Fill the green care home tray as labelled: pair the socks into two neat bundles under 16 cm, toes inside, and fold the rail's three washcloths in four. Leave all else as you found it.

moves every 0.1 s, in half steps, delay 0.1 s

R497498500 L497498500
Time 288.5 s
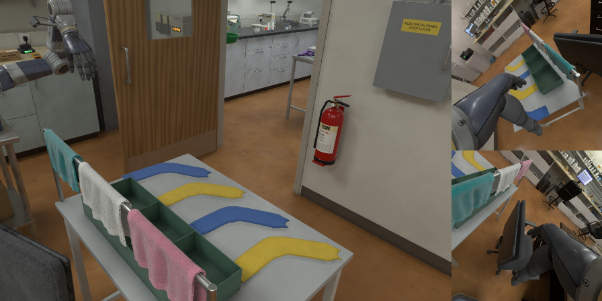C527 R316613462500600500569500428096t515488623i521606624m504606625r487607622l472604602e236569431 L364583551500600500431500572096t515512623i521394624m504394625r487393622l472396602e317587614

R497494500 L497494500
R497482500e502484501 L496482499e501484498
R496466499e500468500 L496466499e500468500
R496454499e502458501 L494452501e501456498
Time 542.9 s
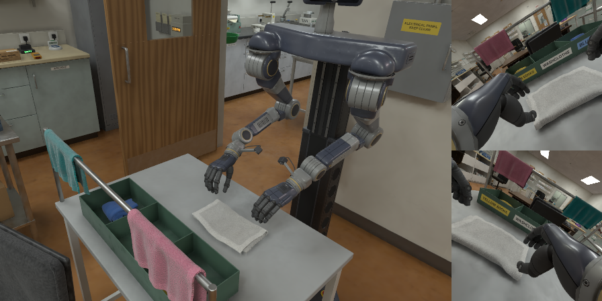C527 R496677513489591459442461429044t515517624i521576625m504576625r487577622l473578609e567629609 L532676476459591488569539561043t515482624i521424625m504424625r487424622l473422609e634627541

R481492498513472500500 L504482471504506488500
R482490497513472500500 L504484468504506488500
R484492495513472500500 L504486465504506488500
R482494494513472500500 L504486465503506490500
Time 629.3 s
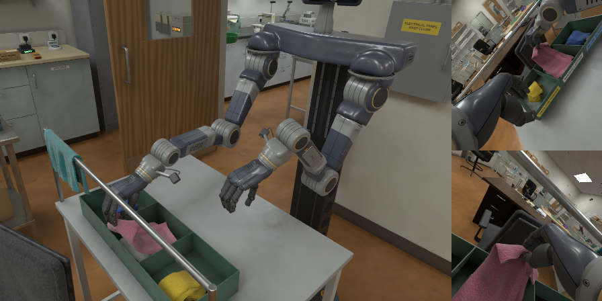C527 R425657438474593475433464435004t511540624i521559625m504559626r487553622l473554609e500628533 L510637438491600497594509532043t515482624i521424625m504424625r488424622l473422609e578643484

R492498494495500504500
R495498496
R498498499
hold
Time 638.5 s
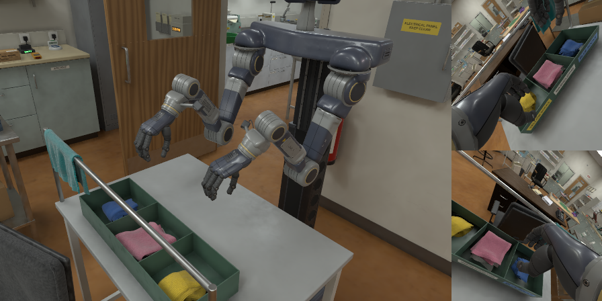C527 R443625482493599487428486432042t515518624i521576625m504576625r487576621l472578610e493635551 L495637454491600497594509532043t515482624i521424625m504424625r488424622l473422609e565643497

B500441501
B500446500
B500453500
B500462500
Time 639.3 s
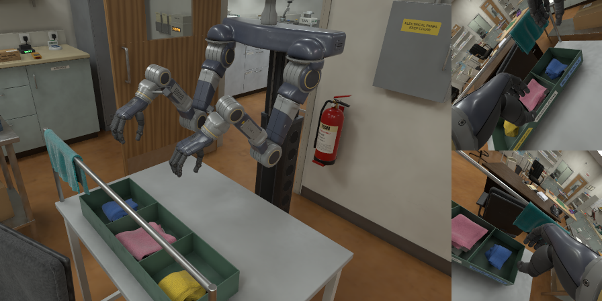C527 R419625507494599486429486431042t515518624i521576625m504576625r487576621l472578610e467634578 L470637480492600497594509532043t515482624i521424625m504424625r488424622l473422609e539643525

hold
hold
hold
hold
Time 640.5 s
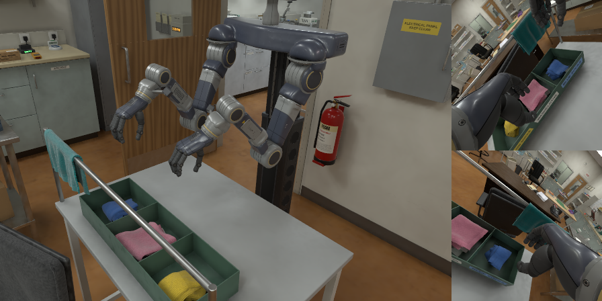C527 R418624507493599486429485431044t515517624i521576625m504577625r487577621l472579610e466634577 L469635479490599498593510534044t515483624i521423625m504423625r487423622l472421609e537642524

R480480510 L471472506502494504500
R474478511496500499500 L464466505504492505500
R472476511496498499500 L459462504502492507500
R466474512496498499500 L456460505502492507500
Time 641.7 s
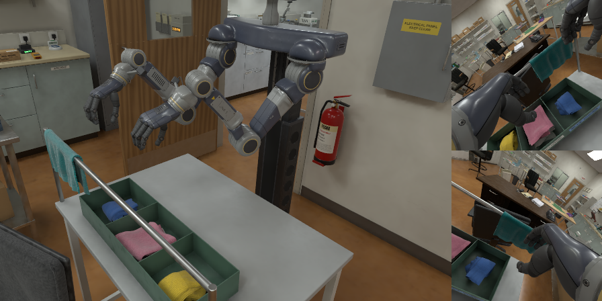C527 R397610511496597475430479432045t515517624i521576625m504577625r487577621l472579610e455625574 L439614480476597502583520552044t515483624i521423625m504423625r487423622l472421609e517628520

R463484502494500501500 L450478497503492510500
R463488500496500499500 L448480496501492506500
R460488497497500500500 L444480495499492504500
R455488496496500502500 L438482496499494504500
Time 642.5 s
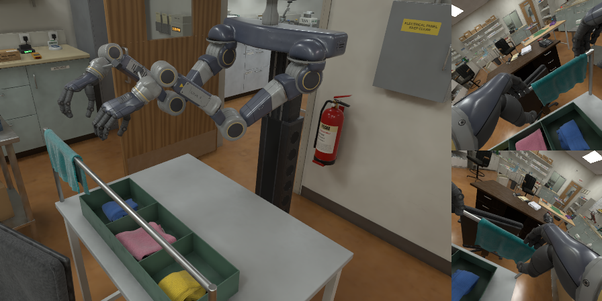C527 R375604509496595470430476433045t515517624i521577625m504577625r487577621l472579610e444613573 L410605477469595500575524561044t515483624i521423625m504423625r487423622l472421609e503610518

R453490490 L437486488499494504500
R457492488 L441486488498494503500
R462492487496500502500 L450490487498494503500
R470494487 L460492487499494504500
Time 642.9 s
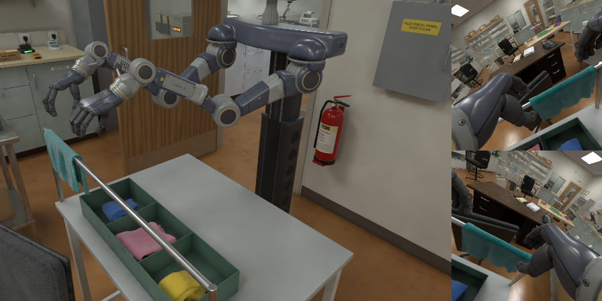C527 R365603506495595468430474433045t515517624i521577625m504577625r487577621l472579610e439606572 L396603474468595498572526564044t515483624i521423625m504423625r487423622l472421609e498597517

R477496488 L471496486499494504500
R484502488499500502500 L482504487
R490514490 L491514488499498502500
R493526492499500502500 L494524491
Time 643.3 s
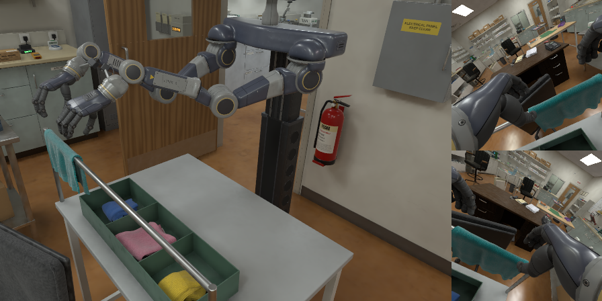C527 R360604503495594467431473433045t515517624i521577625m504577625r487577621l472579610e437602572 L390604472466594497570527566044t515483624i521423625m504423625r487423622l472421609e496591515

R496532495 L498532493
R500530497 L501532496
R502524497 L502526497
R504514498 L503514500
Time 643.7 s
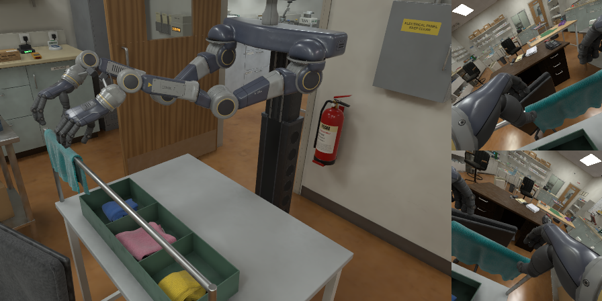C527 R359610502495594467431473433045t515517624i521577625m504577625r487577621l472579610e438604573 L389610470466594496570528566044t515483624i521423625m504423625r487423622l472421609e497591515

R504506498 L504506501
hold
hold
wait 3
R506496502 L509498502
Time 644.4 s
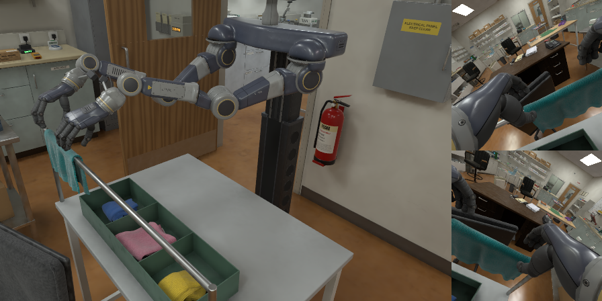C527 R359612502495594467431473433045t515517624i521577625m504577625r487577621l472579610e438605573 L389612470466594496569528566044t515483624i521423625m504423625r487423622l472421609e497592515

hold
hold
hold
R501508498 L502508497
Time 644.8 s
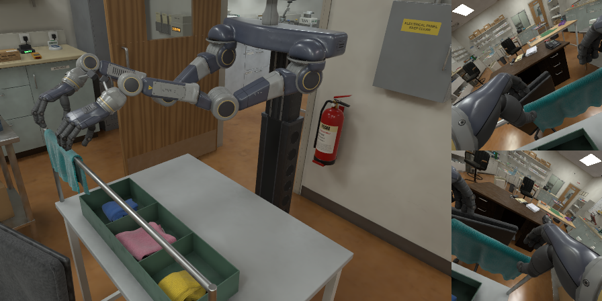C527 R359612502495594467431473433045t515517624i521577625m504577625r487577621l472579610e439605573 L389612470466594496569528566044t515483624i521423625m504423625r487423622l472421609e497593515

R500518497 L501518496
R498524496 L501522496
R498524496 L501522496
R500522497 L501522496
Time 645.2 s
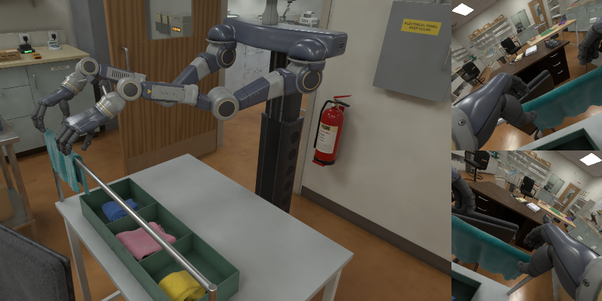C527 R358617501495594467431473433045t515517624i521577625m504577625r487577621l472579610e439606573 L388617469466594496570528566044t515483624i521423625m504423625r487423622l472421609e497593514

R500520497 L501522496
R498522496 L501522496
R497520498 L502520497
R500512500 L503510500
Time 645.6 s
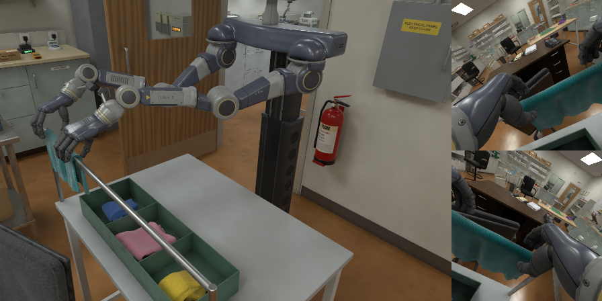C527 R357621500495594467431473433045t515517624i521577625m504577625r487577621l472579610e439607573 L387621468466594496570528566044t515483624i521423625m504423625r487423622l472421609e497592514

L504502501
hold
hold
Rt500504500i500496500m500496500r500496500l500497500 Lt500496500i500504500m500504500r500505500l500504500
Rt500505500i500495500m500495500r500495500 Lt500495500m500505500r500506500
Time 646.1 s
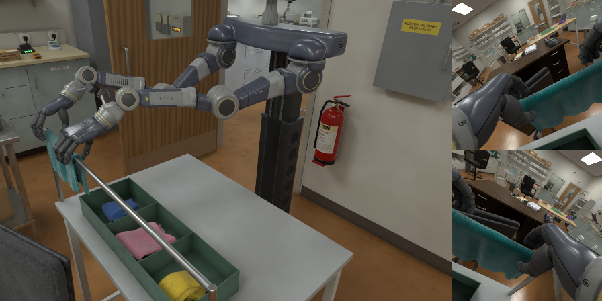C527 R357622500495594467431473433044t515517624i521576625m504576625r487577621l472579610e439607573 L387622468466594496569528566044t515483624i521423625m504423625r487423622l472421609e497591514

Rt500505500i500495500m500495500r500495500l500497500 Lt500495500i500504500m500505500r500506500l500504500
Rt500504500i500495500m500495500r500495500l500496500 Lt500496500i500504500m500505500r500506500l500505500
Rt500504500i500495500m500495500r500495500 Lt500496500i500504500m500505500r500506500l500505500
Rt500504500i500495500m500495500r500495500l500496500 Lt500496500i500504500m500505500r500506500l500505500
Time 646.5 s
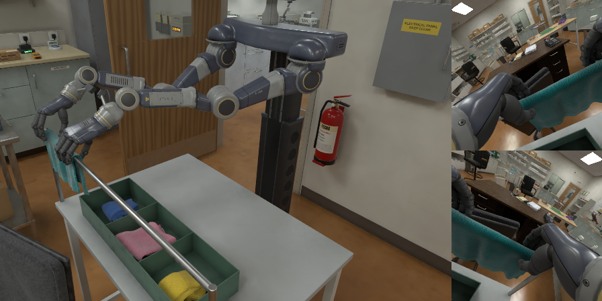C527 R357622500495594467431473433032t515523624i521570625m504570625r487570621l472574610e439607573 L387622468466594496569528566032t515477624i521429625m504430625r487431622l472427609e497591514

Rt500504500i500495500m500495500r500495500l500496500 Lt500496500i500504500m500505500r500506500l500505500
Rt500504500i500495500m500495500r500495500l500496500 Lt500496500i500504500m500505500r500506500l500505500
Rt500505500i500495500m500495500r500495500l500495500 Lt500495500i500504500m500505500r500506500l500506500
Rt500505500i500495500m500495500r500495500l500494500 Lt500495500i500504500m500505500r500506499l500506500
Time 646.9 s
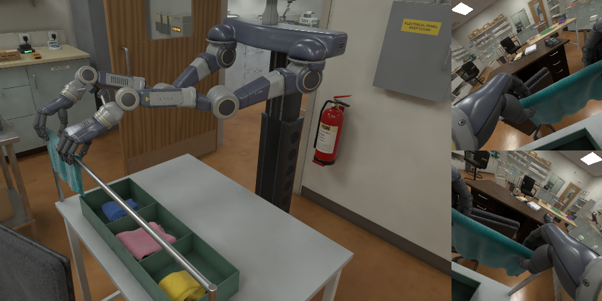C527 R357622500495594467431473433022t515526625i521563626m504563626r487563622l472569610e439607573 L387622468466594496569528566022t515473625i521435625m504437625r487439622l472435609e497591514

Rt500506500i500494500m500494500r500495500l500494500 Lt500494500i500504500m500505500r500507499l500506500
Rt500503499i500493499m500494499r500494500l500494500 Lt500498499i500504500m500506499r500507499l500506500
Rt500503499i500492499m500493499r500493499l500494500 Li500504500m500506499r501503499l500506500
Ri500496499m500492499r501492499l500494500 Li500505500m500507499l500506500
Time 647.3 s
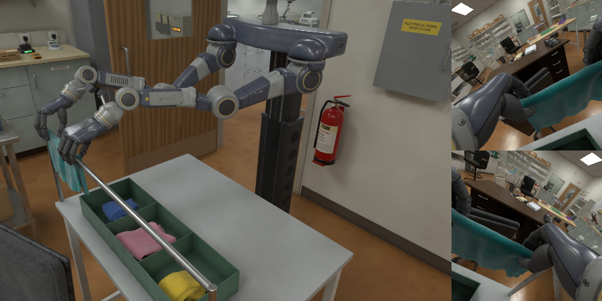C527 R356622500495594466431472433021t515525625i521561626m504560626r487560623l472562610e439607573 L387622468466594496570528566020t515474625i521439625m504440626r487441623l472442610e497591513

Rr501497499l500494499 Li500505500l500506500
Rt501510498i500494498m501497498r501497499l500494499 Li500506500m500507499l500501500
Rt501517496i499490497m501495496r501496498l500495500 Li500507500m500502499l501500499
Rt502522494i499487496m501493496l501497500 Li500508499r500501499
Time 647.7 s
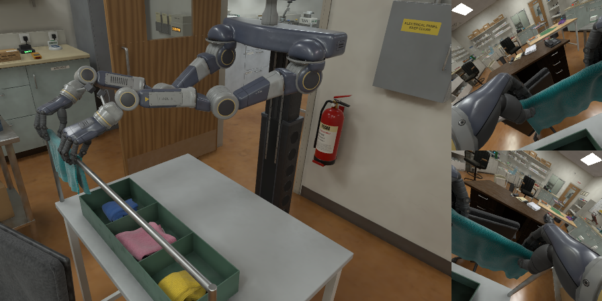C527 R356622500495594467431472433019t515525625i521559626m504558626r487559623l472554609e439607573 L386622468466594496570528566018t515475625i521442627m504442627r488441622l472445610e497591513

Rt502523494 Lt501492499i500506498m500505498r500502499l500502499
Rl501497499 Lt501485497i499509496m501508497l500501500
Rl501498499 Lt502479495i499512495m501510497r500503499
Ri499487496 Lt502478494i499513495m501510496
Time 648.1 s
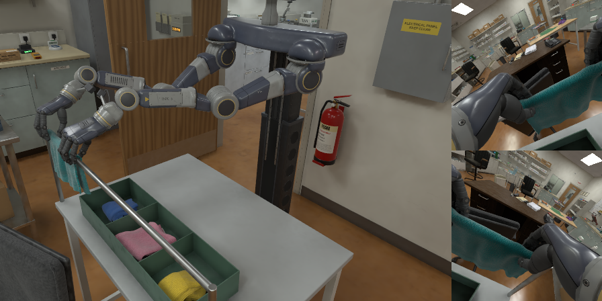C527 R356622500494594467431472433018t515525625i521559626m504558626r488559623l472554610e439607573 L387622468466594496570528566017t515474625i522442627m504443627r488441622l472445609e497591513

hold
Ri499487495
hold
hold
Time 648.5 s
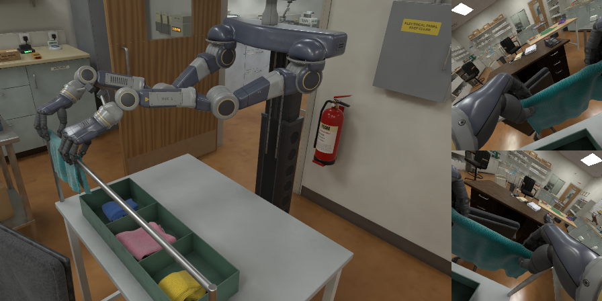C527 R356622500494594467431472433018t515525625i521559626m504558626r488559623l472554609e439607573 L387622468466594496570528566016t515474625i522442626m504443627r487441622l473445609e497591513

R508498503 L509498504
R508496503 L509496504
R508494503 L509494504
L509492504
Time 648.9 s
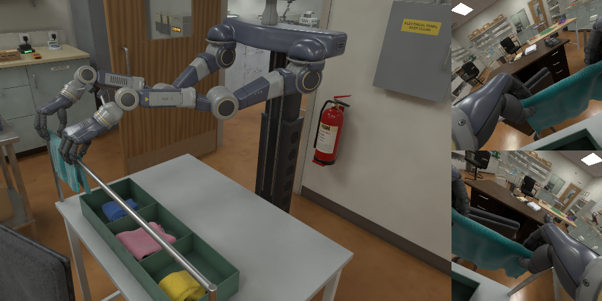C527 R356622500495594467431473433018t515525625i521559626m504558626r488560623l472554609e439607573 L387622468466594496570528566016t515474625i522442627m504443627r487441622l473445609e497592514

R508492503
R509490504 L511490506
L511488506
R509488504
R509486504 L511486506
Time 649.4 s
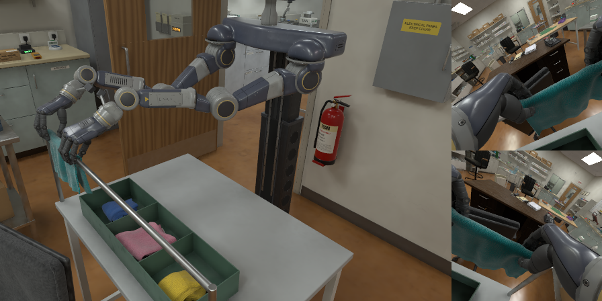C527 R356622500495594467431473433018t515525625i521559626m504558626r488559623l472554609e439607573 L387622468467594496570527566016t515474625i522442627m504443627r487441622l473445609e497592514

R509484504 L512484507
R511484506 L512482507t501478494
R511482506
R511480506t501521494i500487496 L511480508t501479494
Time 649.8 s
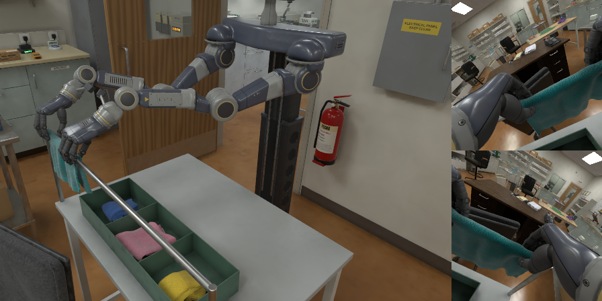C527 R356622500495594467431473433018t515525625i521559626m504558626r488559623l472554609e439607573 L387622468467594496570527566016t515474625i522442627m504443627r487441622l473445609e497593514

Rt501515497i500491497m500495498r500496498l500499500 L511478508t501485496i498510496m500508496
R511478506t500512497i500492497r500497499 L514476508t500488498i499508498m500507497r500502499
R512478507t501513497 L514476508
R512478507l501498499 L512476507
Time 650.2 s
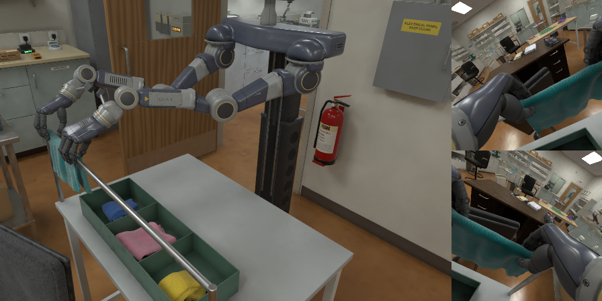C527 R356621500495594467431473433019t515525625i522559626m504558627r487560623l472554610e439608573 L387622468467594497570527566018t515474625i522441627m503442628r487441622l473445609e497593514

R511480506t501514497i499490497 L511478508t501486497i499511497m501510496
Rt501514497m500493497r500496498 L511482508t501484496i499512496
R505496504t501512497i499493498 L510492507t501484496m501512495l500501500
R502502501t501510497i499495498 L506504502t501489497i499507498
